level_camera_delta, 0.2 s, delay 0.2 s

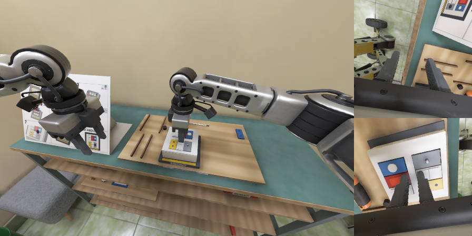R 18 322 304, 0 100 0, -18 0 -98, 17. L -238 264 226, 0 100 0, 18 0 98, 49. Base. Camera 1207, 0 61 79, 100 0 0

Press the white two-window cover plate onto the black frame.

R500495500500500500534 L500500500 B500500500
